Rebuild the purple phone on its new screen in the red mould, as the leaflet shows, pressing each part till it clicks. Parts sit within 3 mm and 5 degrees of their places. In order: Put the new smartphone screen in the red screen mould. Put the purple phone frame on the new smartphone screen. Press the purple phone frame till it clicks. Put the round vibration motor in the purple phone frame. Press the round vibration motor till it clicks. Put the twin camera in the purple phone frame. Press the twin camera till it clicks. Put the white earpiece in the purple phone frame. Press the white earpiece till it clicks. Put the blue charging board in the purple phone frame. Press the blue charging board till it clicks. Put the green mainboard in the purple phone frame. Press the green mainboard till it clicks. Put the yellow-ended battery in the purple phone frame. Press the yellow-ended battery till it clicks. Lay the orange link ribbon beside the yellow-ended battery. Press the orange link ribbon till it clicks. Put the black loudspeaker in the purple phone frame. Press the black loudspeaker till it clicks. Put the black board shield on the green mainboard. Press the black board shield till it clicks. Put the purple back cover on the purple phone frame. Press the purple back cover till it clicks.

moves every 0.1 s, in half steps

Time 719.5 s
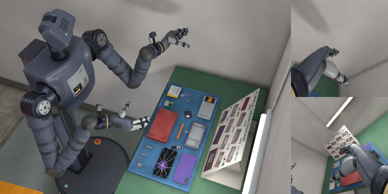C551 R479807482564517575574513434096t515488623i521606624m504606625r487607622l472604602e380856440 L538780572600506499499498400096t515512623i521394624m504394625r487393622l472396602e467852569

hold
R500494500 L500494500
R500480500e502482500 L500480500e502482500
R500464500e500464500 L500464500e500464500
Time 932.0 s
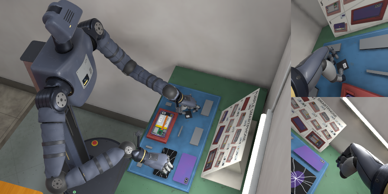C551 R511849432541590487589457485000t521544580i518547624m506543574r490540566l477539560e398816402 L543880531500600500402500480023t516480606i517427608m507457574r490460566l479461559e462841584

L500512500
L498526500
L498528500
L500520500
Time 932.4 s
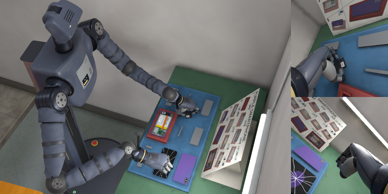C551 R511849432541590487589457485000t521544580i518547624m506543574r490540566l477539560e398816402 L543885531500600500402500480023t516480606i517427608m507457574r490460566l479461559e461842584

L500510500
hold
hold
L500504500498500502500t500496500i500504500
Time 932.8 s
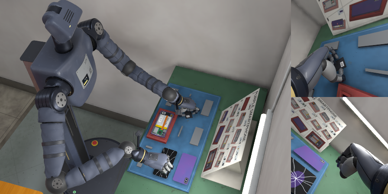C551 R511849432541590487589457485000t521544580i518547624m506543574r490540566l477539560e398816402 L543885531501600500402501480023t516480606i517427607m507457574r490460566l479461559e461842584

Lt501495500
Li501505500
Lt500501500i500500501
Lt500499499i500502499r500500499
Lt500496499i501505499m500500497r500500497l500500498
Lt500497499i500504499
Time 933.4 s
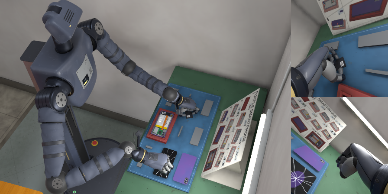C551 R511849432541590487589457485000t521544580i518547624m506543574r490540566l477539560e398816402 L543885531500600499402500480020t517477606i517429607m507457573r490459565l479461559e461842584

Lt501496499i501505499m500500497r500500497l501500497
Lt501495499i501506499m500500497r500500497
Lm500500497l501499497
Lt500494499i501507499m500500497r500500497
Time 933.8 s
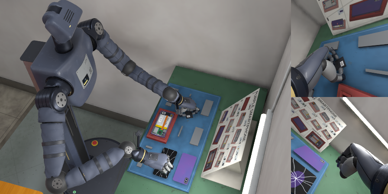C551 R511849432541590487589457485000t521544580i518547624m506543574r490540566l477539560e398816402 L543885531500600499402500480020t517477606i517429607m507457569r491460561l479461556e461842584

hold
L498502498i501507498m500500497r499500497l500500498
L498500498
L498496500
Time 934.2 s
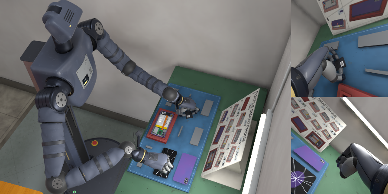C551 R511849432541590487589457485000t521544580i518547624m506543574r490540566l477539560e398816402 L543885531500600499402500480020t517477607i517429607m507457565r490460558l479460553e461842584

L500492500m500499498r500499498l500499498
L500478500
L500464500
L493452497502508500500
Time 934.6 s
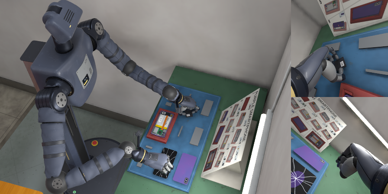C551 R511849432541590487589457485000t521544580i518547624m506543574r490540566l477539560e398816402 L543881531500600499402500480020t517478607i517429607m507456564r490459557l478459551e462842584

L487448492502518502500m500499499r500498499l500499500
L480466487500528502500
L475488484500534502500
L473500484500536502500
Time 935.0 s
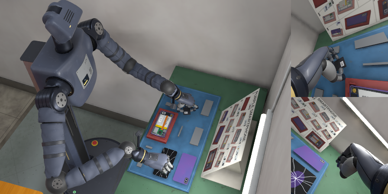C551 R511849432541590487589457485000t521544580i518547624m506543574r490540566l477539560e398816402 L539873528499600500400499498021t517478607i517429607m507455563r490457556l478458551e462841588

L475500484498536502500e499494533
L475500484498536502500
L473500482500538502500
L473502482500538502500
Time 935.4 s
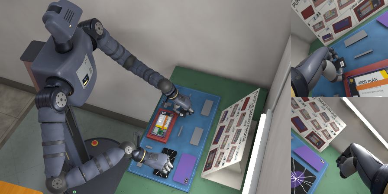C551 R511849432541590487589457485000t521544580i518547624m506543574r490540566l477539560e398816402 L533873525498600501403498526021t517478607i517429607m507455563r490457556l478458551e462840594

L473502484498536502500
L473500482498536502500
L473500484498536502500
L475500484498536502500
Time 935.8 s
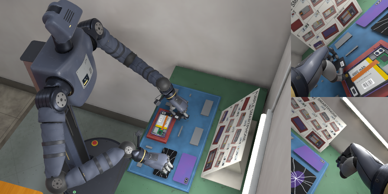C551 R511849432541590487589457485000t521544580i518547624m506543574r490540566l477539560e398816402 L527874521497600501414497551021t517478607i517429607m507455563r490457556l478458551e463838598

L475498484498538502500
L473498482498538500500
L473500482498536502500
L473500484498536502500
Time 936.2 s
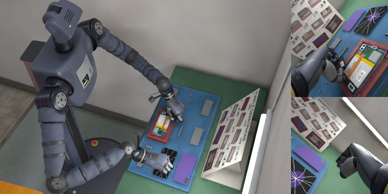C551 R511849432541590487589457485000t521544580i518547624m506543574r490540566l477539560e398816402 L522874517496600501431497573021t517478607i517429607m507455563r490457556l478458551e465836601

L475500484498536502500
L475500482498536502500
L473500482498536502500
L473500484498536502500
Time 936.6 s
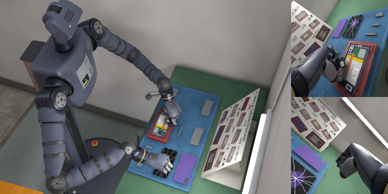C551 R511849432541590487589457485000t521544580i518547624m506543574r490540566l477539560e398816402 L516874513495600502454496589021t517478607i517429607m507455563r490457556l478458551e467834602

L475500484498536502500
L473500484498538502500
L473500482498538502500
L473502482499536504500
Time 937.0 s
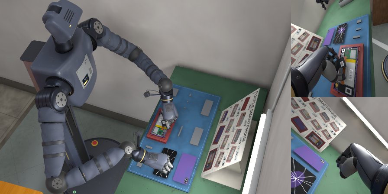C551 R511849432541590487589457485000t521544580i518547624m506543574r490540566l477539560e398816402 L510874510495600502480497598021t517478607i517429607m507455563r490457556l478458551e471832601

L475500482499536504500
L475500484498536502500
L473498482496536503500
L473500482496536503500
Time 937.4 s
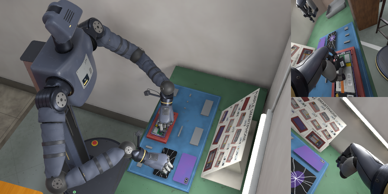C551 R511849432541590487589457485000t521544580i518547624m506543574r490540566l477539560e398816402 L504874506493600502507498600021t517478607i517429607m507455563r490457556l478458551e474831597

L475502484498536502500
L478504487498530502500
L482508489498524502500
hold
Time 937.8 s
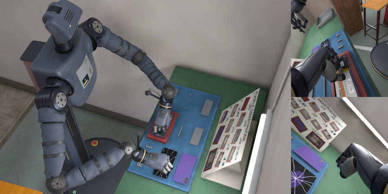C551 R511849432541590487589457485000t521544580i518547624m506543574r490540566l477539560e398816402 L500875503492600503530500595021t517478607i517429607m507455563r490457556l478458551e476830592

L498502498
L500500500500500500500
hold
L500500500
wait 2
L500504502497500492500
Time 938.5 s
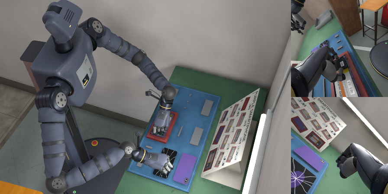C551 R511849432541590487589457485000t521544580i518547624m506543574r490540566l477539560e398816402 L499875502492600503531500595021t517478607i517429607m507455563r490457556l478458551e476830592

L500510502492500487500
L500512500492498489500
L500512500
L502506500500500498500
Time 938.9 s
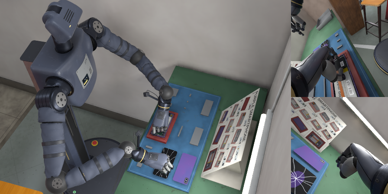C551 R511849432541590487589457485000t521544580i518547624m506543574r490540566l477539560e398816402 L500877502499600498531502595021t517478607i517429607m507455563r490457556l478458551e473832594

Lt500495498i500505499
L500500500t500498500i500502500
Lt500501500i500499500
Lt500503500i500498499
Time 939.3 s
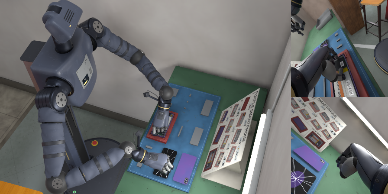C551 R511849432541590487589457485000t521544580i518547624m506543574r490540566l477539560e398816402 L500878502499600498531502595021t517478607i517429608m507455563r490457556l478458551e473832594

Lt500504500i500497500
Lt500503500i500497500m500501503r500501502l500501501
L500498500m500501506r500503503l500500503
L500492500r500502506l500501503
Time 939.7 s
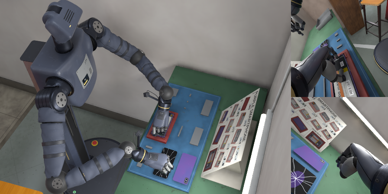C551 R511849432541590487589457485000t521544580i518547624m506543574r490540566l477539560e398816402 L500878502499600498531502595026t517481607i517426608m507456566r490459557l478459552e473832594

L500484500t500496500i500504500m500501509r500501509l501502507
L504482497502500500500t501489500i501511500l501502506
L506484497t500498499i500502499m500500504r500500503l501501504
L504492497502500500500i500502500r500500501
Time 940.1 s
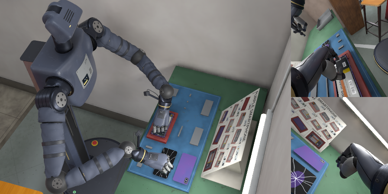C551 R511849432541590487589457485000t521544580i518547624m506543574r490540566l477539560e398816402 L501874502499600499531501595015t517474607i517433608m507457574r490460566l479461559e475831594

Lt500500499i500504500
L500500500t500498500i500504500
Lt500496500i500504500
Lt500496500i500502500
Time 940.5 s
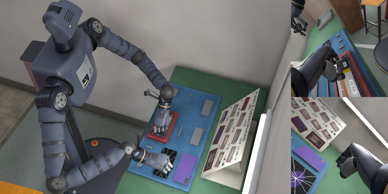C551 R511849432541590487589457485000t521544580i518547624m506543574r490540566l477539560e398816402 L501874502500600500531500595014t517475606i517435607m507456574r490460566l479461559e475830593

hold
Lt500497500
Lt501500500i500502499
L500502500t501498500i500500501
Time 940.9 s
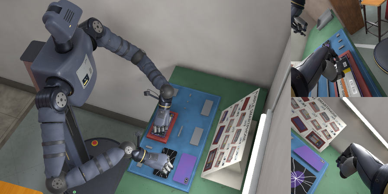C551 R511849432541590487589457485000t521544580i518547624m506543574r490540566l477539560e398816402 L501874502500600500531500595010t517471606i518437607m507456574r490460566l479461559e475830593

L500512498t501497499i501504499r500500499
L502522498t500499500i500499500r499500500
L502524498
L500522500
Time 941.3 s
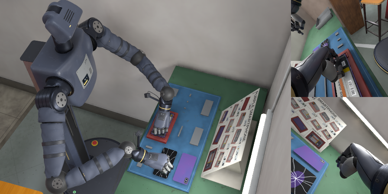C551 R511849432541590487589457485000t521544580i518547624m506543574r490540566l477539560e398816402 L501878501499600500531501595008t518470606i518438607m507456574r490460566l479461559e474831593

L498520500
L498526502r501500500
L498534502502500500500t500501502i499498502
L500540502t500501502
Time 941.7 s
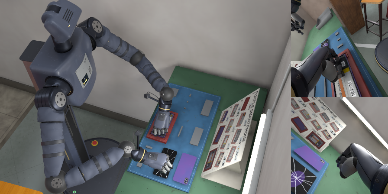C551 R510848432542590487589457485000t521544580i518547624m506543574r490540566l477539560e398816402 L501879501500600499531501595006t517468603i518438605m507456574r490460566l479461559e474832592

Lt501497501i500502501m500500499r500500498l500500499
L501534504t501492500i501506500m500500497r500500497l500500497
L501516506t501490498i501508498
L501496508t501493500i501507500m500500497r500500497l501499497
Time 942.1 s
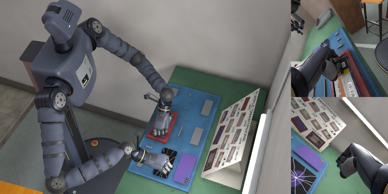C551 R511849431541590487589457485000t521544580i518547624m506543574r490540566l477539560e398816402 L501879500500600499531501595000t518460602i519444603m507456571r491460563l479461557e474832592

L502478510t501500501i500502502m500500497r500500497
L499466508t499511505i498491505m500500502r500500502l500500503
L497472505i498491504m500500502r499499504l499500503
hold
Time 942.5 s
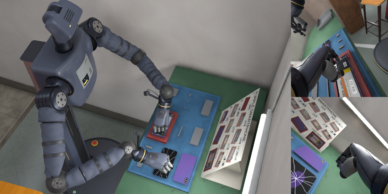C551 R511848432541590487589457485000t521544580i518547624m506543574r490540566l477539560e398816402 L501874502500600500531500595007t517468606i518437607m507456572r490459565l478460558e475831593

Lm499500502r500500502l500500501
hold
Lm500500502
Ll501501501
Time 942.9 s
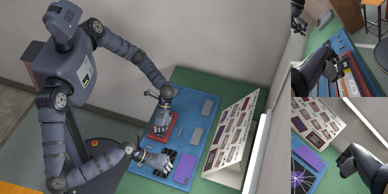C551 R511849432541590487589457485000t521544580i518547624m506543574r490540566l477539560e398816402 L501874502500600500531500595008t517470606i518436608m506457573r490460566l478461559e475830593

Lm500500501
hold
hold
R500500500t500500502i499504501m500500501
Rt499498517i499518504m500501511
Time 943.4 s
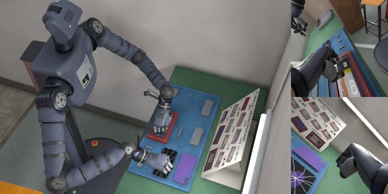C551 R511849432541590487589457485000t521544581i517548625m506543574r490540566l477539560e398816402 L501874502500600500531500595008t517470606i518436608m506457574r490460566l479461560e475830593

Rt496481538i501533504m499514534l501500500
Rt495458541i502547501m499544547
Rt495448525i505539498m501558537l501500500
Rt498464506i504529495m501548515
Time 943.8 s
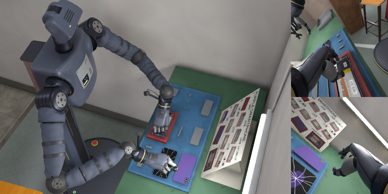C551 R511849432541590487589457485065t516507625i519592628m505581624r490540566l478539560e398816402 L501874502500600500531500595008t517470606i518436608m506457574r490460566l479461560e475830593

Rt499481497i505514496m501525501
Ri503506498
Rt500496499
Rt500498500
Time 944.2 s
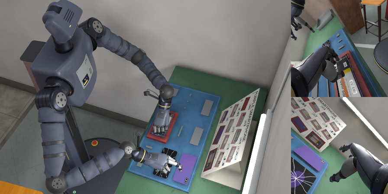C551 R511849432541590487589457485096t515488623i524606624m506606625r490540566l478539560e398816402 L501874502500600500531500595008t517470606i518436608m506457574r490460566l479461560e475830593

Rt500506501i500496501m500496500 L500500502
R512512510502502498500t500518501i500485501m500488500 L506496513497492496500
R528528524506506497500t500516501i500485501m500487500e528532526 L514492528495482491500
R544546538509510503500t500506500i500488500m500487500 L523488543492474487500
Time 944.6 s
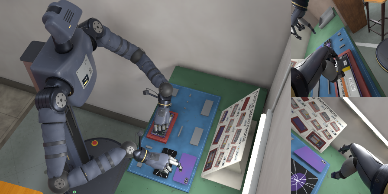C551 R514852434542590488588456482077t515502624i524592626m506596625r490540566l478539560e401819405 L502873504503600498525501597008t517470606i518436608m506457574r490460566l479461560e473831598

R558554546511512506500t500503500m500494500 L526486553492470485500
R557552544513512516500t500504500i500499500m500499500 L529486554490468485500
R548544535512512524500t500502500i500499500m500498500 L528486552488468486500
R540532526511510531500 L526486553487470484500
